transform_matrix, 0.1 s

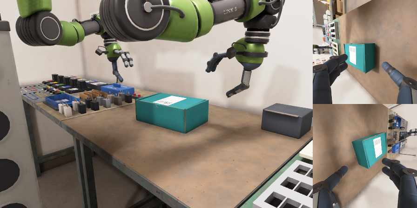R 453 -194 187, 2 71 -71, 2 71 71, 80, tips 0 -49 145, 12 48 147, -12 48 147. L 392 240 188, -2 -71 -70, 2 70 -71, 80, tips 0 49 145, 12 -48 147, -12 -48 147. Base. Camera -136 -575 299, 63 73 -26, 75 -66 -3
right matrix: -0.999 0.024 0.022 0.453 0.033 0.706 0.707 -0.194 0.002 0.707 -0.707 0.187; gripper: 0.080; thumb: 0.000 -0.049 0.145; index: 0.012 0.048 0.147; middle: -0.012 0.048 0.147
left matrix: -1.000 0.022 -0.019 0.392 0.029 0.703 -0.710 0.240 -0.002 -0.711 -0.704 0.188; gripper: 0.080; thumb: 0.000 0.049 0.145; index: 0.012 -0.048 0.147; middle: -0.012 -0.048 0.147
base: 0.000 0.000 0.000

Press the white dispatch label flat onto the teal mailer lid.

right matrix: -0.999 0.024 0.022 0.453 0.033 0.706 0.708 -0.195 0.002 0.708 -0.706 0.187; thumb: 0.000 -0.049 0.146
left matrix: -0.999 0.023 -0.025 0.391 0.033 0.705 -0.708 0.242 0.001 -0.709 -0.706 0.188
